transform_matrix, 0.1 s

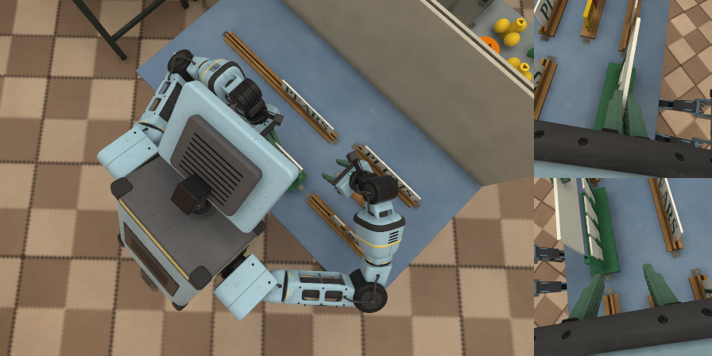R 481 -182 1085, -1 59 -81, 100 2 0, 55. L 406 4 1088, 0 -61 -79, -100 -1 0, 4. Base. Camera 189 -179 2093, 12 12 -99, 73 -69 0
right matrix: -0.013 1.000 -0.012 0.481 0.809 0.018 0.587 -0.182 0.588 -0.002 -0.809 1.085; gripper: 0.055
left matrix: 0.010 -1.000 0.002 0.406 -0.789 -0.009 -0.614 0.004 0.614 0.004 -0.789 1.088; gripper: 0.004
base: 0.000 0.000 0.000

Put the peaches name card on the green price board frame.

right matrix: -0.013 1.000 -0.012 0.481 0.811 0.018 0.585 -0.181 0.585 -0.002 -0.811 1.085
left matrix: 0.009 -1.000 0.001 0.405 -0.787 -0.008 -0.616 0.002 0.616 0.004 -0.787 1.085; gripper: 0.000
